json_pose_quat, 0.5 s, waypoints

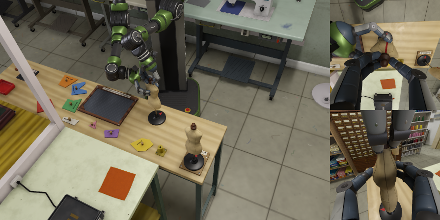R 688 -26 240, 65 75 -17, 76 -66 -1, 43, tips 0 -32 145, 12 28 146, -12 28 146. L 694 -25 304, -2 -1 -100, 51 86 -1, 13, tips 0 16 144, 12 -17 147, -12 -12 144. Base. Camera 1709 183 1338, -62 -10 -78, -5 100 -8
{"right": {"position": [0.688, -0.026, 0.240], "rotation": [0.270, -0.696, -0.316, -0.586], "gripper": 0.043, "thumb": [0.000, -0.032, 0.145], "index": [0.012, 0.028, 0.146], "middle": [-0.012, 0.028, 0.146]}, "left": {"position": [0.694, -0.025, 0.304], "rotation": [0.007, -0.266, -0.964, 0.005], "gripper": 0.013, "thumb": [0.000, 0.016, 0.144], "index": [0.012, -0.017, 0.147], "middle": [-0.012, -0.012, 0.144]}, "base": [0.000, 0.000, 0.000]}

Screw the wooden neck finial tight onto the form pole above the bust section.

{"right": {"position": [0.688, -0.025, 0.239], "rotation": [0.269, -0.696, -0.316, -0.586], "gripper": 0.028, "thumb": [0.000, 0.003, 0.132], "index": [0.012, 0.000, 0.135], "middle": [-0.012, 0.002, 0.137]}, "left": {"position": [0.694, -0.024, 0.306], "rotation": [0.001, -0.737, -0.676, -0.004], "gripper": 0.000, "thumb": [0.000, 0.006, 0.141], "index": [0.012, -0.007, 0.144], "middle": [-0.012, -0.007, 0.142]}}
